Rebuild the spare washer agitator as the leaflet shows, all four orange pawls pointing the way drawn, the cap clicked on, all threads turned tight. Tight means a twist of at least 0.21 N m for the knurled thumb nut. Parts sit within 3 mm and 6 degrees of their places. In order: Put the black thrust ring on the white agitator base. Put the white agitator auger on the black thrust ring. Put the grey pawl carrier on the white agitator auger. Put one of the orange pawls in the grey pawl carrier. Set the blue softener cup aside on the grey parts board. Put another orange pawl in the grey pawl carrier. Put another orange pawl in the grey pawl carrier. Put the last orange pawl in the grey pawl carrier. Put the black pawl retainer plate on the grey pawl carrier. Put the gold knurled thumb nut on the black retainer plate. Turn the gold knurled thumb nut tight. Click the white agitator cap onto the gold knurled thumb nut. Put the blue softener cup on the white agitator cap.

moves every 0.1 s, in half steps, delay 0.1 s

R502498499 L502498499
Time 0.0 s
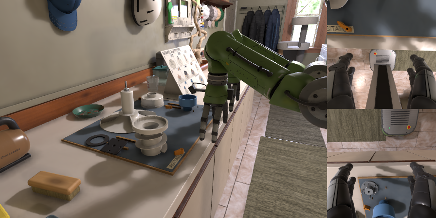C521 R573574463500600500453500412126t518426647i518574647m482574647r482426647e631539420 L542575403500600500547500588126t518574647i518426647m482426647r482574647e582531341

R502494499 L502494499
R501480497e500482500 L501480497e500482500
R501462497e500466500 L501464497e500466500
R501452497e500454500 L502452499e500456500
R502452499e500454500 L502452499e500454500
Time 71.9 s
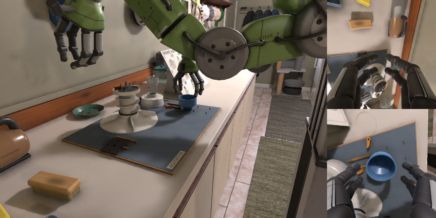C521 R529568485500600500573500432095t518444646i518555647m482555647r482445647e590527442 L447513380459588522422453542017t519516646i518484646m482484646r482516646e530509355

R502536499
R502526499
R502514499
R502508499
R502504499
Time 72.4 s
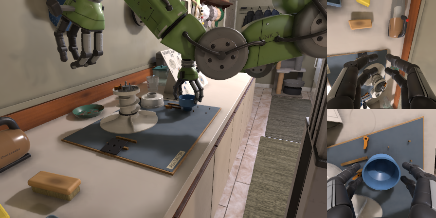C521 R529576485500600500573500432095t518444646i518555647m482555647r482445647e591530442 L447513380459588522422453542017t519516646i518484646m482484646r482516646e530509355

hold
hold
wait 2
R502502499
R502504499
hold
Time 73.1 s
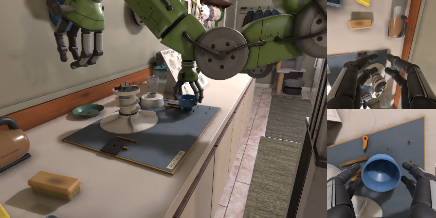C521 R529577485500600500573500432095t518444646i518555647m482555647r482445647e591530441 L447513380459588522422453542017t519516646i518484646m482484646r482516646e530509355

hold
Rt500504500i500498500m500498500r500502500
Rt500508500i500495500m500495500r500505500
Rt500507500
Rt500503500i500495500m500495500r500505500
Ri500495500m500495500r500505500
Ri500495500m500495500r500505500
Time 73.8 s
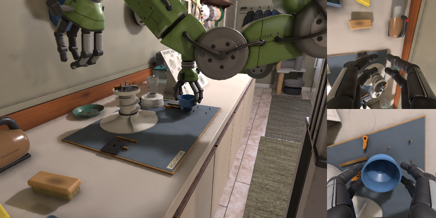C521 R529577485500600500573500432083t518451646i518550647m482550647r482450647e591530441 L447513380459588522422453542017t519516646i518484646m482484646r482516646e530509355

Rt500501500i500495500m500495500r500505500
Rt500503500i500495500m500495500r500505500
Rt500504500i500495500m500495500r500505500
Rt500504500i500495500m500499500r500501500
Rt500499500i500499500
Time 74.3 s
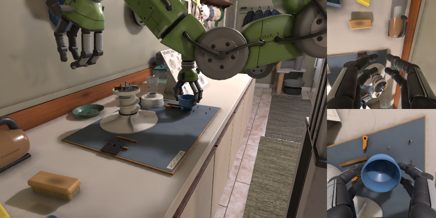C521 R529577485500600500573500432075t518453647i518544647m482545647r482455647e591530441 L447513380459588522422453542017t519516646i518484646m482484646r482516646e530509355

Rt500505500i500491500m500490500r500510500
Rt500512499i500482498m500480498r500520498
Rt500518498i500474496m500473496r500527496
hold
Rr500526496
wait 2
R495482498
R483466498
R458458493
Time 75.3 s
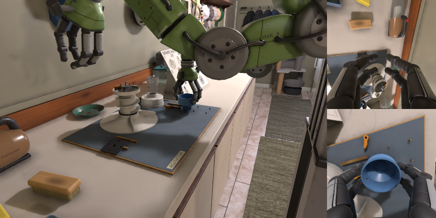C521 R528573485500600500573500432071t519455646i518542647m482543647r482456647e589529442 L447513380459588522422453542017t519516646i518484646m482484646r482516646e530509355

R433462489
R419472476
R419484459
R442502438
R469516421
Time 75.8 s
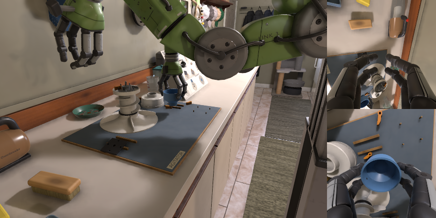C521 R508568476501600500573499432071t519455646i518542647m482543647r482456647e576526447 L447513380459588522422453542017t519516646i518484646m482484646r482516646e530509355

R504524414
R528522417
R538516432
R538510448498498501500
R528506464
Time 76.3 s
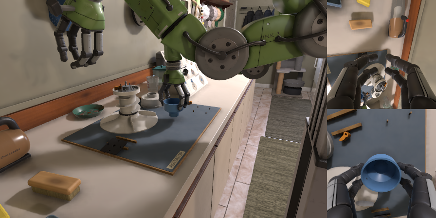C521 R514573457500600501574501433071t519455646i518542647m482543647r482456647e586531440 L448513380458588522422453542017t519516646i518484646m482484646r482516646e530509355

R520502478
R511500487
R508500493
R505506497
R504512498
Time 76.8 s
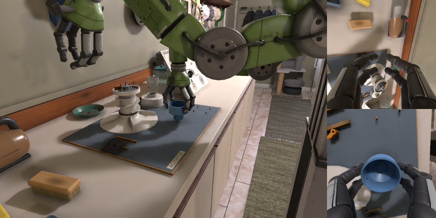C521 R516574453500600500574500433071t519455646i518542647m482543647r482456647e590532440 L447513380459588522422453542017t519516646i518484646m482484646r482516646e530509355

R502512499
R502508499
R503506501
R503504501
hold
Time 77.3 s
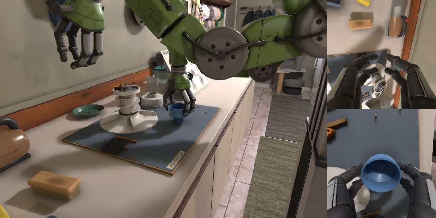C521 R516577453500600500574500433071t519455646i518542647m482543647r482456647e590533439 L447513380459588522422453542017t519516646i518484646m482484646r482516646e530509355

hold
Rt500512500i500481498m500481498r500520498
R502500499t500504500i500494500m500494500r500507500
Rt500499500i500501500m500501500r500499500
Rt500499500i500501500m500501500r500499500
Rt500498500i500501500m500501500r500498500
Rt500498500i500502500m500502500r500498500
Rt500495500i500507500m500506500r500495500
Rt500493500i500510500m500509500r500493500
Rt499495500i500507500m500506500
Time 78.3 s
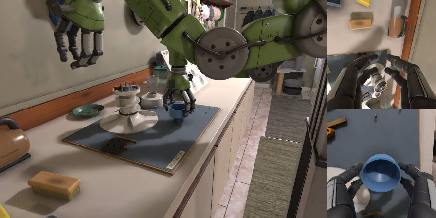C521 R516577453500600500574500433082t519450647i518548647m482548647r482451647e590533439 L447513380459588522422453542017t519516646i518484646m482484646r482516646e530509355

Rt499498500r500497500
hold
hold
R502496499
R502480499
R503462501
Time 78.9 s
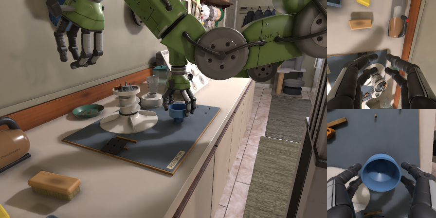C521 R516575453500600500574500433090t518447647i518553647m482553647r482447647e590532440 L447513380459588522422453542017t519516646i518484646m482484646r482516646e530509355

R503458501
R502464499
R502470499e496474500
R502476499e498474501
R502486499e500482500
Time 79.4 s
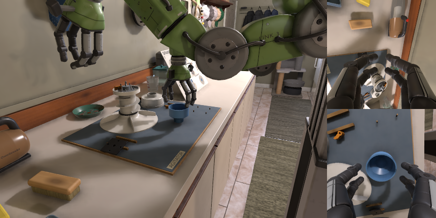C521 R516566453500600500574500433090t518447647i518553647m482553647r482447647e589526440 L447513380459588522422453542017t519516646i518484646m482484646r482516646e530509355

R502494499e500490500
hold
hold
R507490517500504500500t500505500i500498500m500498500r500502500
R513482536500506500500t500511500i500492500m500492500r500508500
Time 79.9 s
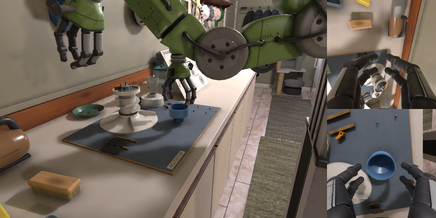C521 R517565454500600500573500432089t518448647i518553647m482553647r482447647e589524440 L447513380459588522422453542017t519516646i518484646m482484646r482516646e530509355

R519484560500508500500t500513500i500489500m500488500r500512500e505478504
R524492578500508500500i500488500m500488500r500512500e503480505
R528500590500510500500i500488500m500488500r500512500
R530506593502510499500t500502500i500488500m500488500r500512500
R529510591503510501500t500505500i500488500m500488500r500512500
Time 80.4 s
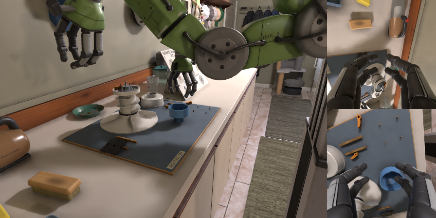C521 R523564475500600499568499426060t518460647i518536647m482536647r482464647e589521442 L447513380459588522422453542017t519516646i518484646m482484646r482516646e530509355

R529514591503510501500t500510500i500488500m500488500r500512500
R527518588502510499500t500512500i500488500m500488500r500512500
R524520582502510499500t500512500i500493500m500494500r500505500
R520526567503510501500t500512500i500494500m500494500r500506500
R516532546503508501500t500502500i500496499m500496499r500505499
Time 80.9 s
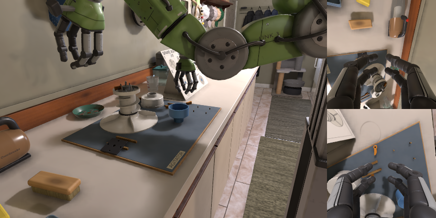C521 R529569498500600499560499420029t518477647i518522647m482522647r482477647e585523448 L447513380459588522422453542017t519516646i518484646m482484646r482516646e530509355

R511530524t500506498i500487496m500487496r500514496
R504524507502502499500t500502499i500498499m500498499r500502499
R500514500t500508498i500492498m500492498r500507498
R501508497t500499501i500505502m500505502r500495502
Rt500501500i500498500m500498500r500502500
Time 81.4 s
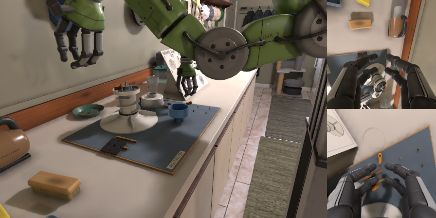C521 R530575501500600500559500419015t518483645i518514645m482514645r482486645e585525449 L447513380459588522422453542017t519516646i518484646m482484646r482516646e530509355

Rt500498502i500505502m500505502r500495502
Rt500499501
Rm500504501
R502500499t500503500i500498500m500499500r500502500
R504504503501500502500t500503499i500495499m500495499r500505499
R504512507501498502500t500508497i500488496m500488496r500512496
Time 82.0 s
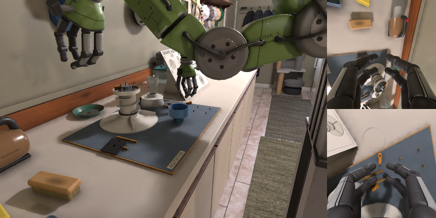C521 R530575501500600500559500419019t518482647i518517647m482518647r482483647e585526448 L447513380459588522422453542017t519516646i518484646m482484646r482516646e530509355

R504520507t500502499i500498499m500498499r500502499
R502526504t500506498i500493497m500493497r500507497
R502532499t500498502i500505502m500505502r500495502
R501534497
R502526499t500496502
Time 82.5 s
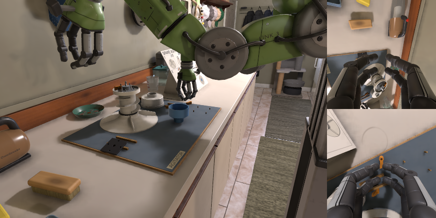C521 R530582502500600500559500419008t518487646i518511645m482512645r482489645e585529448 L447513380459588522422453542017t519516646i518484646m482484646r482516646e530509355

R502516499
R504510498
R502506499
hold
hold
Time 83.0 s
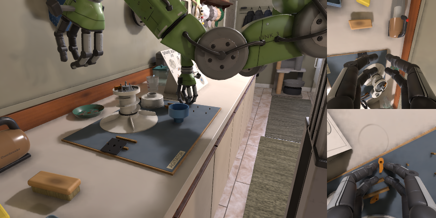C521 R530586502500600500559500419014t518484647i518515646m482515646r482485646e585530448 L447513380459588522422453542017t519516646i518484646m482484646r482516646e530509355

hold
Rt500505500i500496501m500496501r500504501
hold
Rt500505500i500495500m500495500r500505500
Rt500505500i500494500m500494500r500506500
Rt500501500i500498500m500494500r500506500
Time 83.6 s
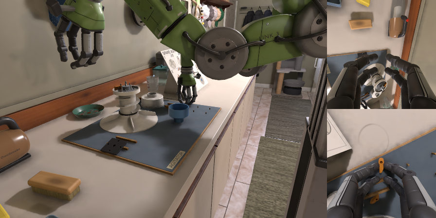C521 R530586502500600500559500419006t518489647i518511647m482511647r482490647e585530448 L447513380459588522422453542017t519516646i518484646m482484646r482516646e530509355

Ri500499499m500499499r500506499
Rt500505498i500493497m500494497r500504498
Rt500511496i500485494m500488494r500510495
Rt500512495i500483493m500485494r500511494
Rm500486494r500511494
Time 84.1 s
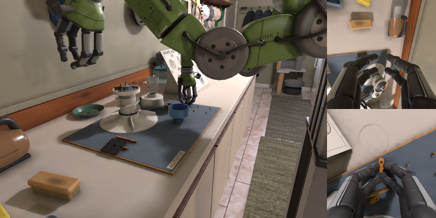C521 R530586502500600500559500419003t518491647i518510647m482508646r482496645e585530448 L447513380459588522422453542017t519516646i518484646m482484646r482516646e530509355

Rt500512494i500482491m500484492r500512493
Rt500514493i500480490m500483491r500514492
Rt500515493i500478489m500481490r500515492
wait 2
R499478498500496500500
R494456494500492500500
R470452473500482500500
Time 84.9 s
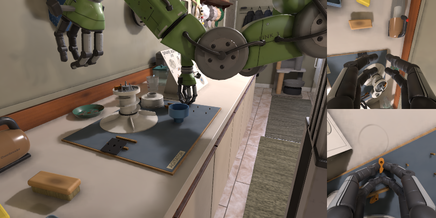C521 R530583502500600500561500421003t518491647i518510647m482507646r482496645e585528448 L447513380459588522422453542017t519516646i518484646m482484646r482516646e530509355

R445458452500472500500
R433458443500466500500
R433452443500464500500
R433446443500460500500
R434444445498456501500
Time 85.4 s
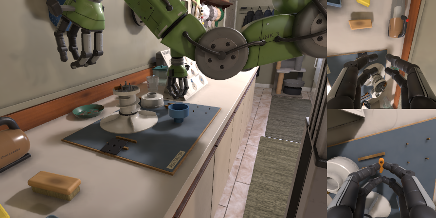C521 R514571489500600501581500441003t518491647i518510647m482507646r482496645e578523449 L447513380458588522422453542017t519516646i518484646m482484646r482516646e530509355

R435442446498454501500
R437440446498454501500
R437440446498452501500
R437440446498452501500
R434442445500452500500
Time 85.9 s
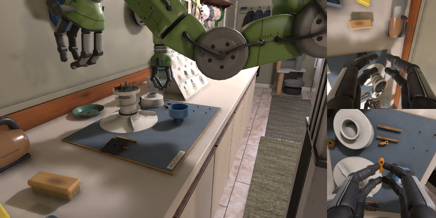C521 R496555474500600500598500481003t518491647i518510647m482507646r482496645e565511449 L447513380458588522422453542017t519516646i518484646m482484646r482516646e530509355

R433446443500452500500
R433450443499454503500
R431454444499456503500
R430462442498458501500
R432472441498460501500
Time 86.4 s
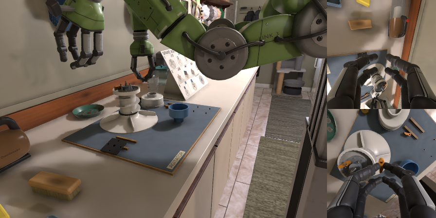C521 R477542459501600501597499524003t518491647i518510647m482507646r482496645e548499446 L447513380458588522422453542017t519516646i518484646m482484646r482516646e530509355

R439484449499464503500
R449496457499468503500
R470506473499474503500
R486512487499482503500
R498510496499492503500
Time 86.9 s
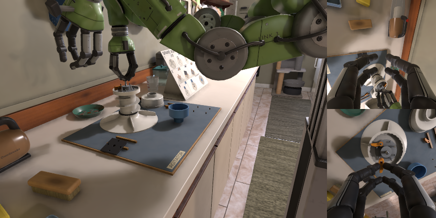C521 R463540447501600500585499552003t518491647i518510647m482507646r482496645e538495442 L447513380459588522422453542017t519516646i518484646m482484646r482516646e530509355

R502506499
R503504501
R501506502
R501508502
R503508501
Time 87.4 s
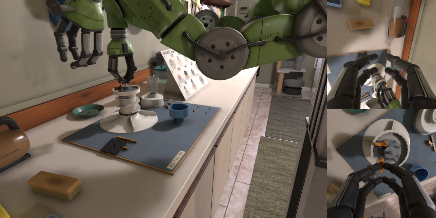C521 R463542447500600500584500554003t518491647i518510647m482507646r482496645e538496442 L447513380459588522422453542017t519516646i518484646m482484646r482516646e530509355

R504506500
R504504500
hold
R504502503
R503502501
